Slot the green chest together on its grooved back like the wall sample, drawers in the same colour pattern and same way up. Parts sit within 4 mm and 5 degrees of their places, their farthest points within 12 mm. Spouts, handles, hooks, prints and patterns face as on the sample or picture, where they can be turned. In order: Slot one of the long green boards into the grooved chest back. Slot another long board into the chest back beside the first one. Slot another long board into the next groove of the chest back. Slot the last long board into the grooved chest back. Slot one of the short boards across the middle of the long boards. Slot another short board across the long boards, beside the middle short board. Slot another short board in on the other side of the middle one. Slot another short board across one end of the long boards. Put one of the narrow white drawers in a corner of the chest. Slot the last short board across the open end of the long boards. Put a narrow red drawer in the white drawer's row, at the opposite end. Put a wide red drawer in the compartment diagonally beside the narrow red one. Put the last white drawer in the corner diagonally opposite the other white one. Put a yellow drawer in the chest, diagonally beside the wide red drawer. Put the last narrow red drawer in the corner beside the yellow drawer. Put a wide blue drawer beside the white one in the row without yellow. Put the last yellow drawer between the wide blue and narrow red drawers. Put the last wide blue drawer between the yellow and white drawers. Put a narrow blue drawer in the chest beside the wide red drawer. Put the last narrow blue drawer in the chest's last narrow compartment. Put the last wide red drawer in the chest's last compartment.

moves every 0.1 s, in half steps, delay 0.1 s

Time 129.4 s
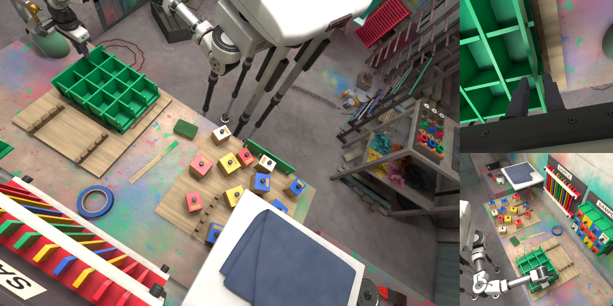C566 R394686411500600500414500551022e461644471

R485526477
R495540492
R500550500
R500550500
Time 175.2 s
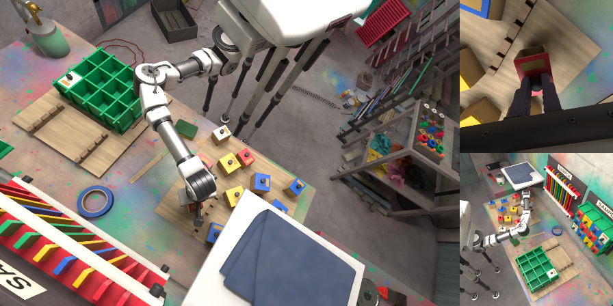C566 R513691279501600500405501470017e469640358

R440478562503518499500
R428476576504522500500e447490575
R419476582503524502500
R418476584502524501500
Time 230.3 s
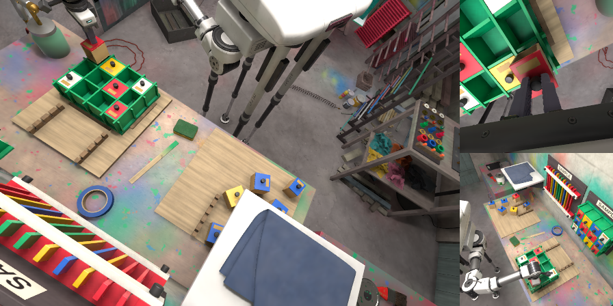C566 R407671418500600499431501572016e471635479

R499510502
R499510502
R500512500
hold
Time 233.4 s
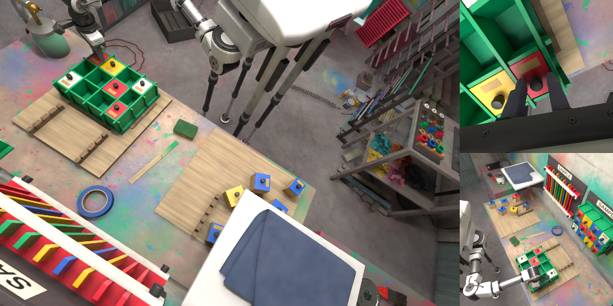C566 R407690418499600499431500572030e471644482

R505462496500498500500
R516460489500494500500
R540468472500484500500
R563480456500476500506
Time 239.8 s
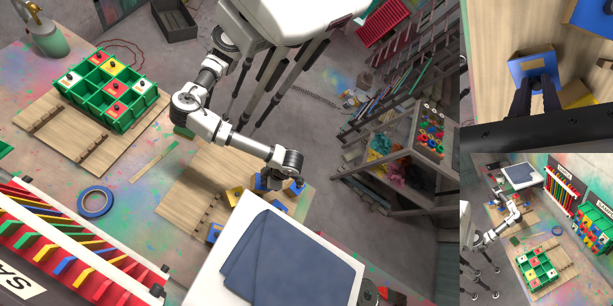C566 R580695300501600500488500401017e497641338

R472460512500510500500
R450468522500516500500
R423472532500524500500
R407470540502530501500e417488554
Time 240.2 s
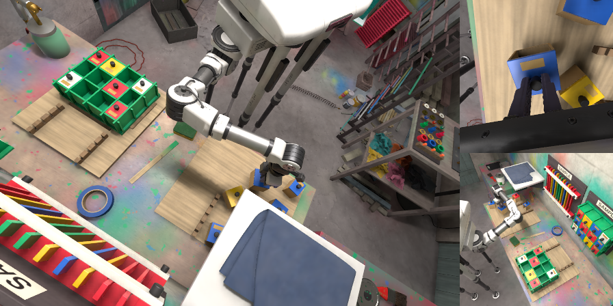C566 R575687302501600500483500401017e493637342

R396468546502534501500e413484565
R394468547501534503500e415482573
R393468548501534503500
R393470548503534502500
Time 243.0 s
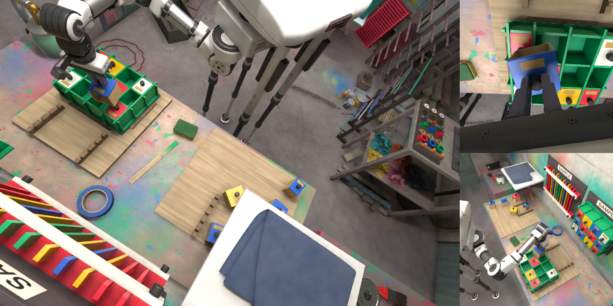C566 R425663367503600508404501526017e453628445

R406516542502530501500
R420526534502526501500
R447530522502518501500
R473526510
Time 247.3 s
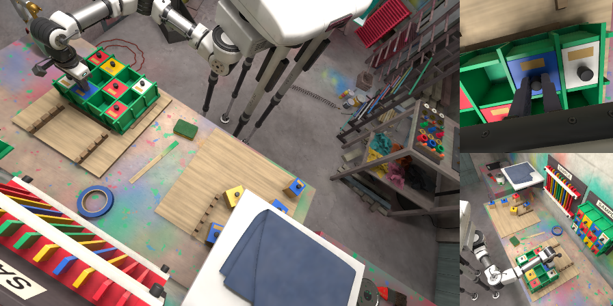C566 R403690378500600499414500551017e451643454

hold
hold
hold
hold
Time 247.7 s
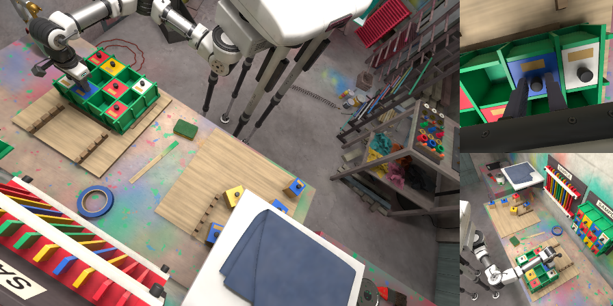C566 R403690377501600500414501550031e451643453

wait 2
R500488500
R503476499
R508464495
R519460488499498502500
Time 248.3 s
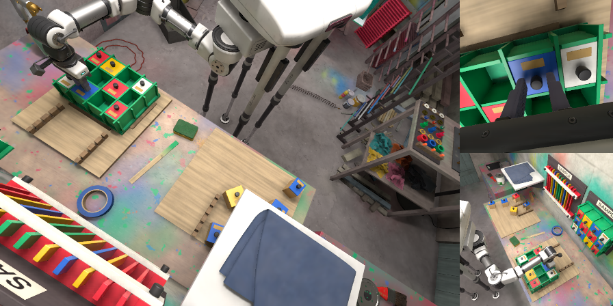C566 R403688377501600500414501551031e451642453

R542468471497492501500
R568480456496488502505
R586492444496484502500
R594498439496482502500
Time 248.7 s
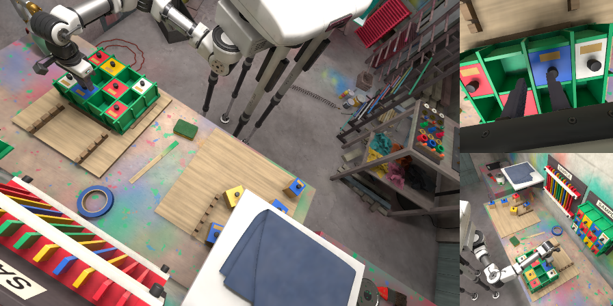C566 R410682373500600498412501547031e452639453

R598504437495482501500
R599504435495482501500
R600504436496482500500
R600504436496482500500
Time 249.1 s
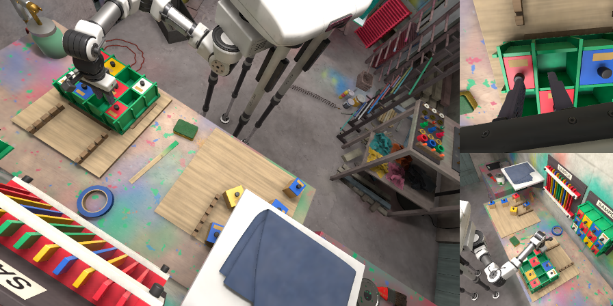C566 R430682361498600495407500536036e451638451

R599504435495484501500
R598504437495484501500
R599504438495482501500
R600504436494482499500
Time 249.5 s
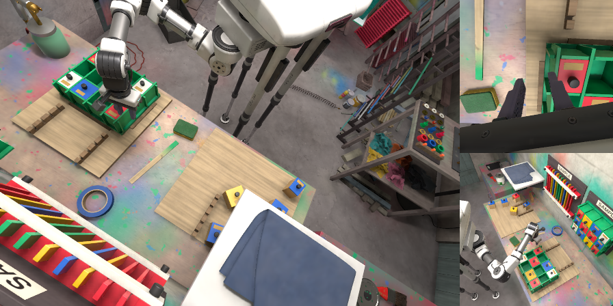C566 R450682348498600492403500525036e449636443

R600504436494482499500
R599504435496482500500e488496426
R599504435495482501500
R600504436493482500500
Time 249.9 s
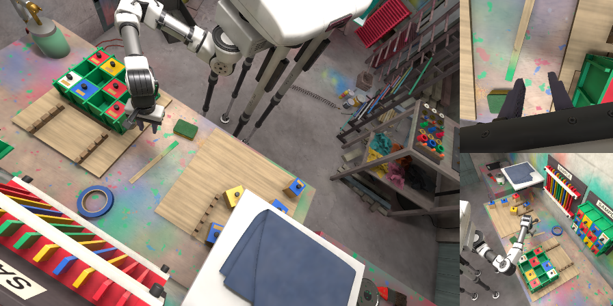C566 R470683336499599488401500512036e447634430

R599504438494482499500
R600504436494482499500
R600504436496482500500
R600504436496482500500e511512398
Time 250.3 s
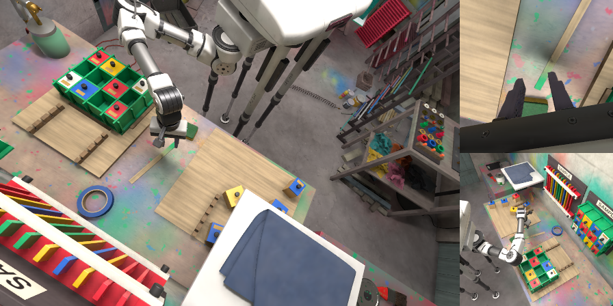C566 R490684323501599485400501500036e447632412

R600502436494482499500e513530391
R600504436494482499500e521526394
R600504436494482499500
R602504437494482499500
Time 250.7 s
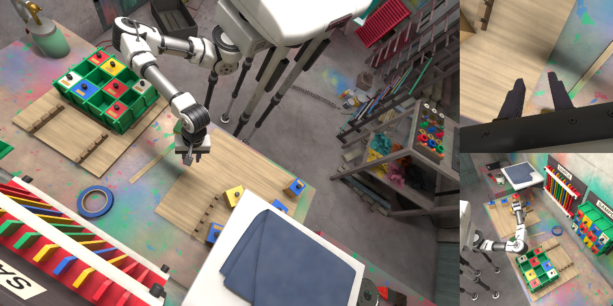C566 R510685311503598482401501487036e450635391

R600502436494482499500
R599504438494484499500
R599504438494484499500
R600504440494482499500
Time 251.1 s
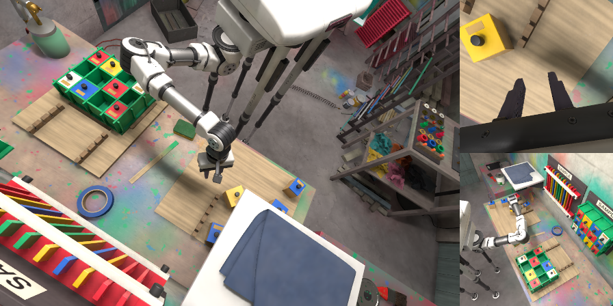C566 R530686299506598479403501475036e460634372

R592502443494482499500
R578502451497486498500
R555502465497490498500
R535502479
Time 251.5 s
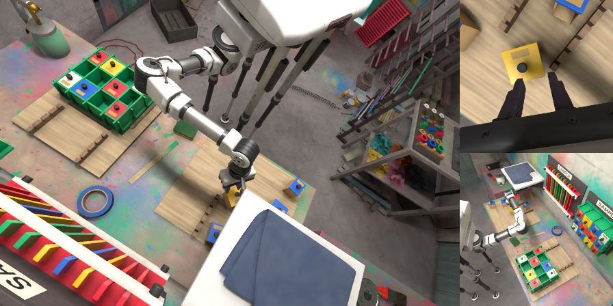C566 R548686287509597477407501464036e472635357

R516502489
hold
R500500500
hold
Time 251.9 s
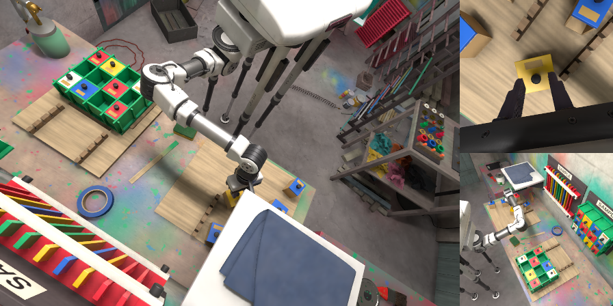C566 R553687284510597476407501462036e475635354

hold
hold
R500508500
R502518501
R502534504
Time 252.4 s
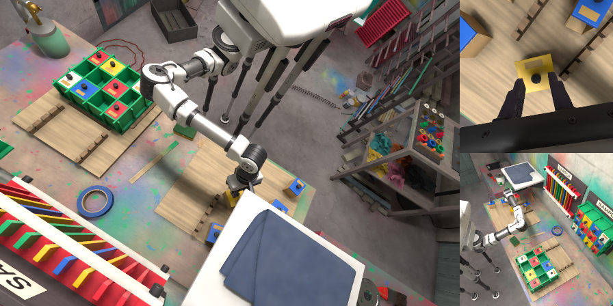C566 R553687285510596476407501462036e475635354

R502544504
R499540502
R500524500500500500464
R500512500
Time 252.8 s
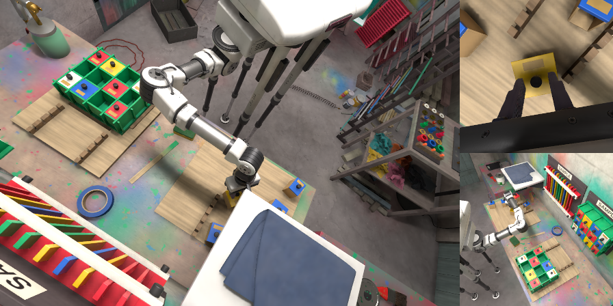C566 R554694285510596476407501462036e474639353

R500508500
hold
hold
hold
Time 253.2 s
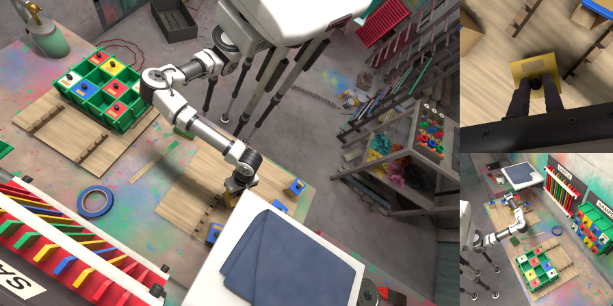C566 R554696285510597476407501462018e474639353

hold
R500488500
R500474500
R499462502
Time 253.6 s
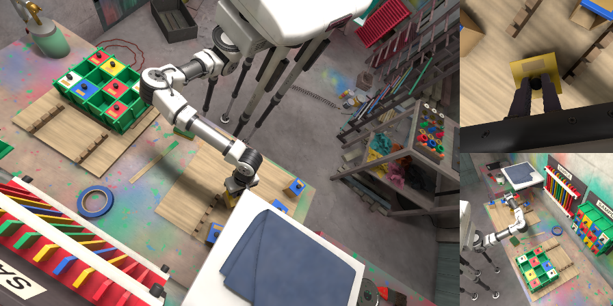C566 R554695285511597476407501462017e474639353

R494458506
R476460514502504501500
R454466526502508501500
R431466543502514501500e451488555
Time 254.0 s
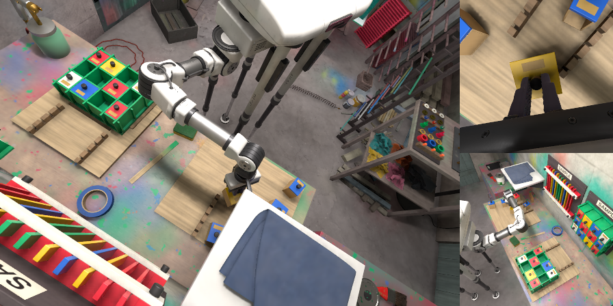C566 R550687287510597476407500464017e474635355

R415464554502518501500
R406462558502518501500
R403462559502518501500
R402462561502520501500
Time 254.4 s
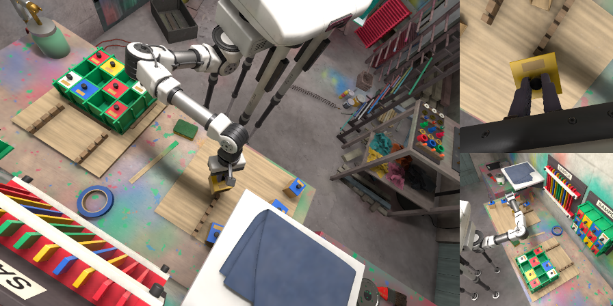C566 R534680297507597476403500475017e463632369

R402464561503520499500
R402464561503520499500
R402464561504518500500
R402464561503518502500
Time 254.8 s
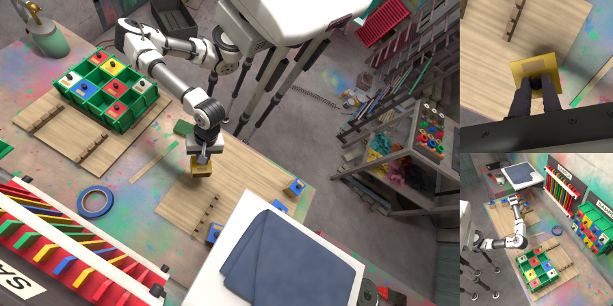C566 R514673309503597476401501488017e454630388

R402466561502520501500e475506590
R402468561502520501500
R401472562503520499500
R399478561503520499500
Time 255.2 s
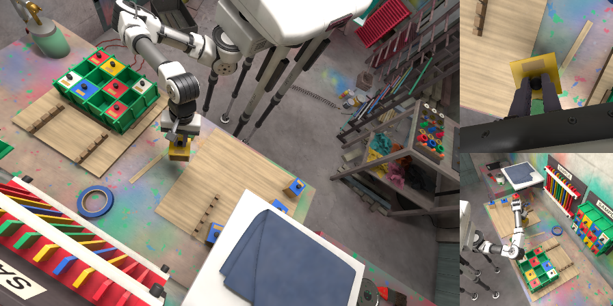C566 R494666321500597477400500501017e448631406

R398482563502520501500
R398488563503520502500
R398492563503520502500
R398496563503520499500
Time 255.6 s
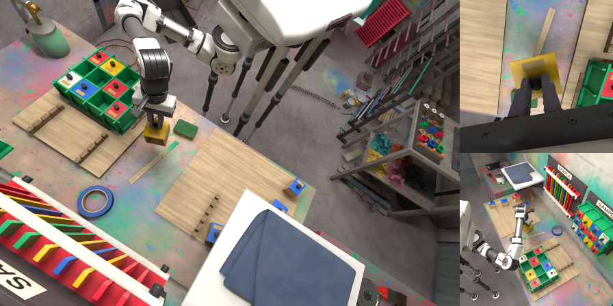C566 R474662333496598479401500515017e447633425

R398500563503520499500
R399500566503520499500
R399500566502520501500e508522561
R399500566502520501500e517502561
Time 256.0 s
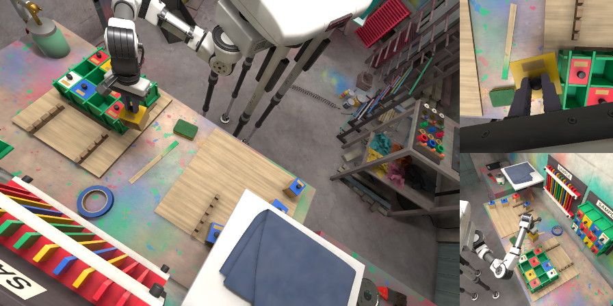C566 R453662346494598481404500529017e448637439

R398502563502520501500e526484559
R398502563502522501500
R401506562502520501500
R408516557503518499500
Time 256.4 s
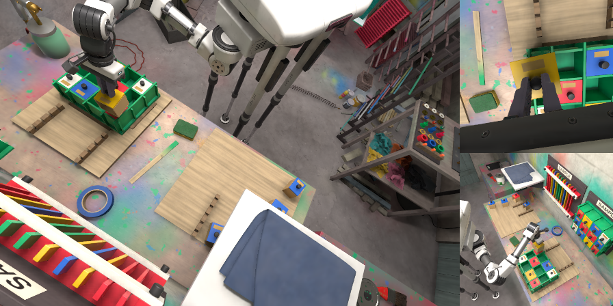C566 R433663358492598482409500542017e452636451

R425526549503516499500
R451530532502510501500
R475526515
R492516505
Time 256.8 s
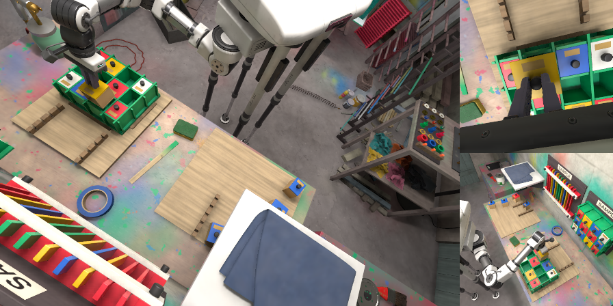C566 R420668366491598485413499550017e453639456

R499506502500502500500
hold
hold
hold
R500506500
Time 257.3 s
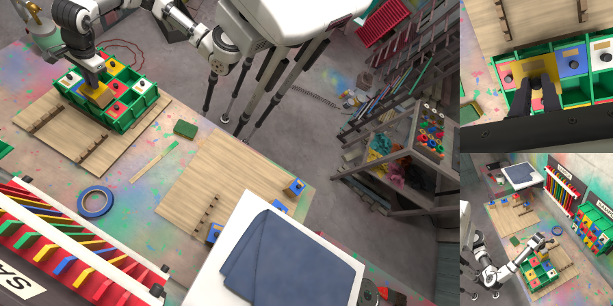C566 R419669367490598485414499551017e453640457

R500512500499500502500
R500516500
R500514500
R501510498
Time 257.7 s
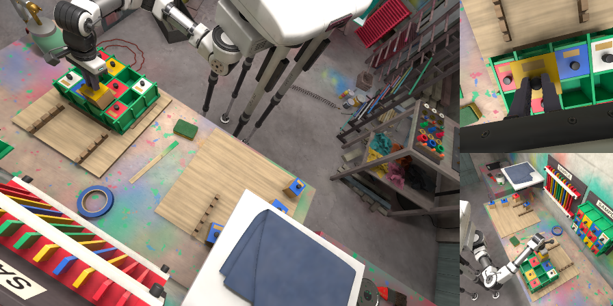C566 R419671367489598484414499551017e453641457

R499504497
R499500497499500497500
R497500498
R498504499
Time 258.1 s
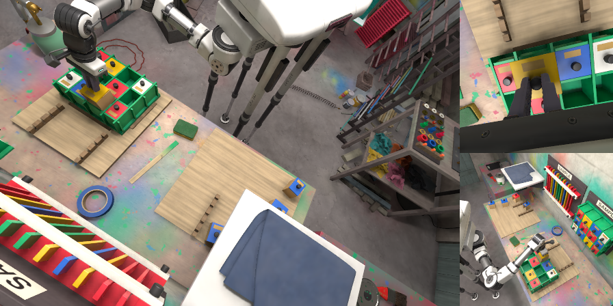C566 R419672366491598484414500551017e453642457

R498508499
R498512499
R498512499
hold
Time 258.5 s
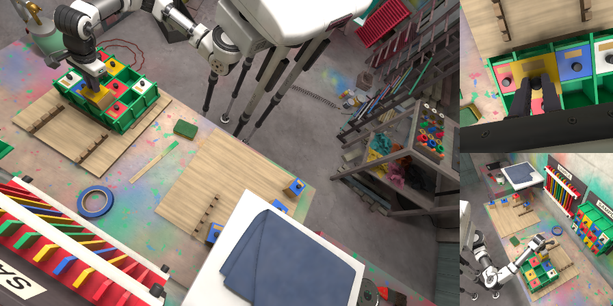C566 R419674366491598484414500551017e452643457

R501504498
hold
hold
hold
R500510500497500501500
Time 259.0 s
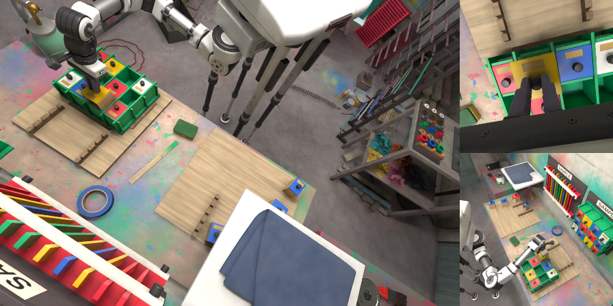C566 R419674366491598484414500551017e452643457

R500520500496500502500
R501528503495500504500
R501530503494500506500
R502532504494500506500
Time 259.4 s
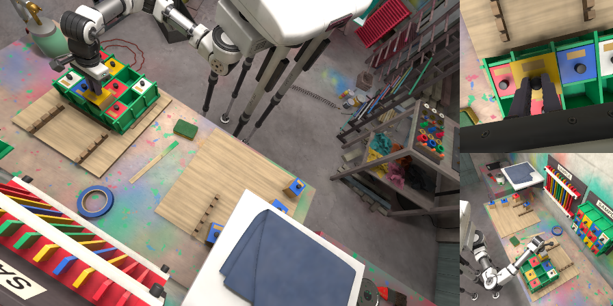C566 R419678367489598482414499551017e453645459

R503532502494500506500
R502532501494500503500
R501532503494500503500
R501530503
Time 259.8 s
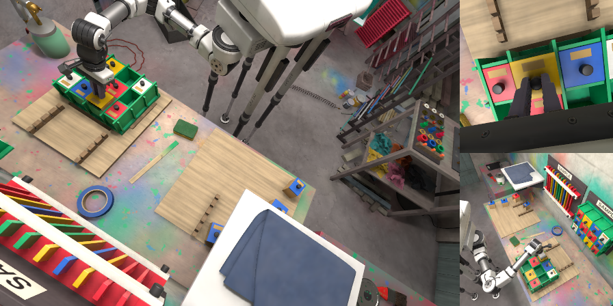C566 R420684367486597478414499551017e454650463

R502528501
R500520500
R498514499
R498506499
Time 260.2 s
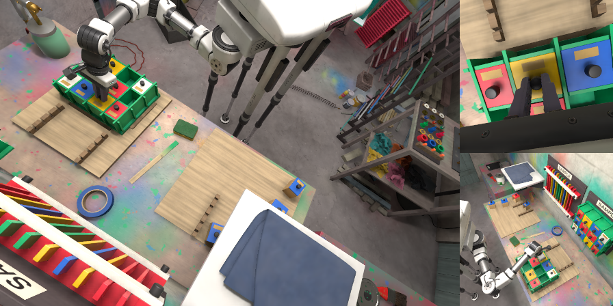C566 R420689368485596477414499551017e455653465

hold
hold
R500504500502500501514
R500502500
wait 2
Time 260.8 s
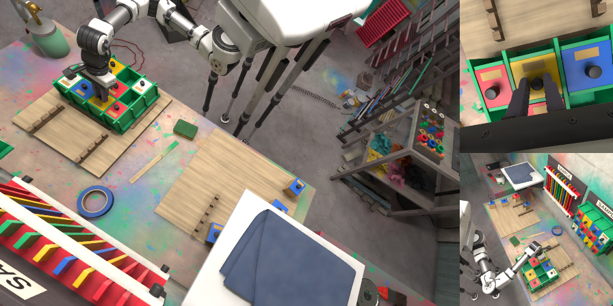C566 R420689368486596478414499551029e455653465

R500498500
hold
hold
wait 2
R500488500
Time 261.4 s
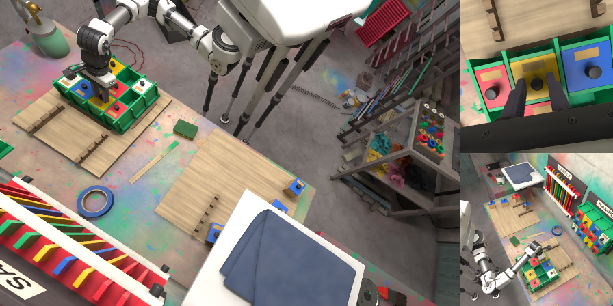C566 R420689367485596478414499551031e455653465

R501476498
R508464495500498500500
R518462490500494500500
R545468475500488500500
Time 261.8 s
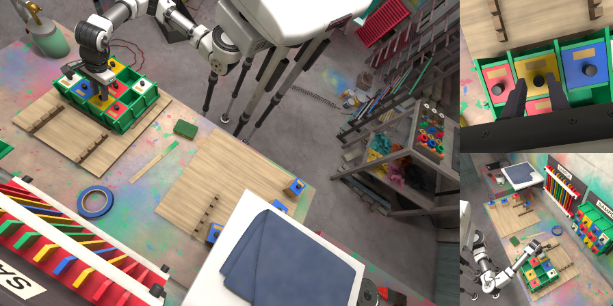C566 R421684367485596478413499550031e455651464

R571480458501484498506
R591492447504480498500
R601500443504476498500
R603504442504474498500e478494450
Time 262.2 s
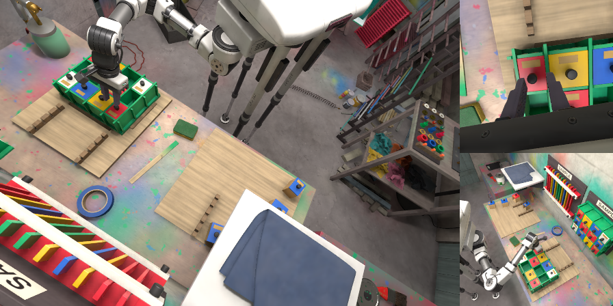C566 R435681359489597478408499540031e453647460

R604504441504476498500
R603504440504476498500
R604504441504476498500
R603504442504476498500
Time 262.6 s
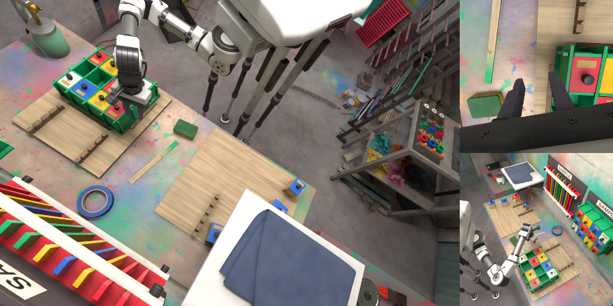C566 R456682348494598479403499523037e449645449

R603504442505476499500
R602504441505474499500
R604504441504474498500
R603504442503476499500
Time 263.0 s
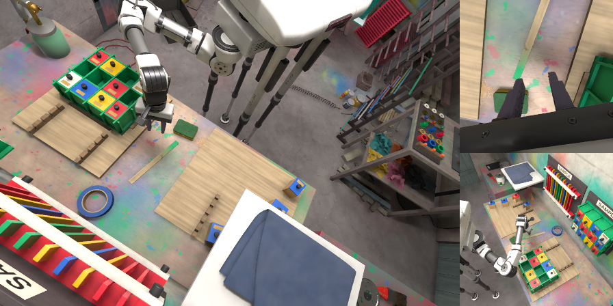C566 R477682336498598482400499506037e445640433

R603504442503476499500
R603504442504476500500
R603502442504476500500e515488384
R603504442504476500500e522490383
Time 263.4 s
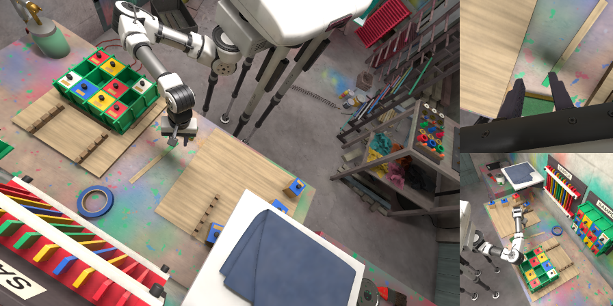C566 R497683325501599485401499490037e446636412

R602504441503476499500
R602504441503476499500
R603504442504476500500
R603504442504476500500
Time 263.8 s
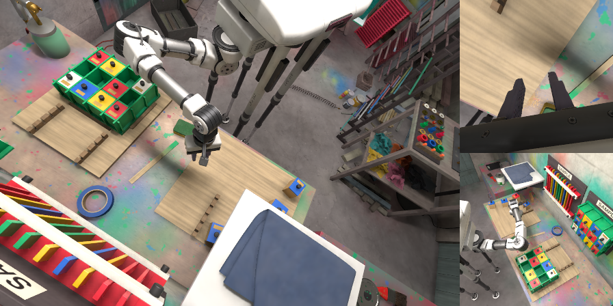C566 R518684314503599488404499473037e452633389

R603504442504476500500
R601502443503476499500
R602502444502476501500
R601504443503476502500
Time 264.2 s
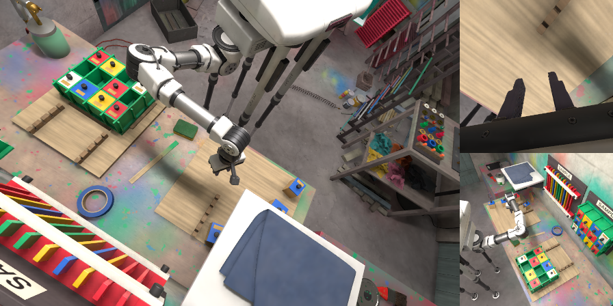C566 R539685303504600492409500457037e464632367

R603504442503476502500
R602504441503476502500
R601504443502476501500
R601502443502476501500
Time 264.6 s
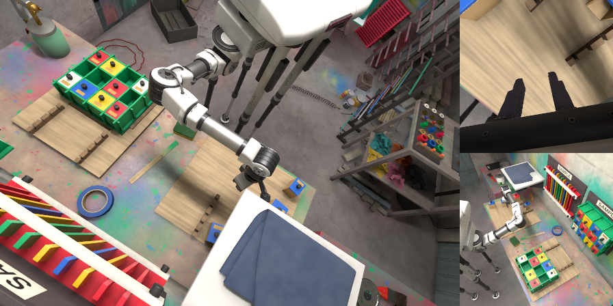C566 R559686292503600496418500443037e482633350

R602504444503476502500
R602504444502476504500
R600504445502476504500
R590502449502478501500
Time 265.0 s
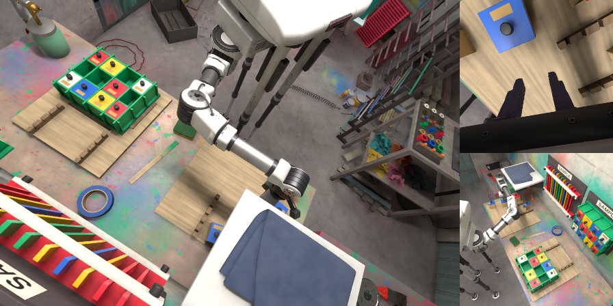C566 R579686281502600499429500430037e504636337

R577502455502480501500
R554502467499486502500
R535502479499492502500
R515502490
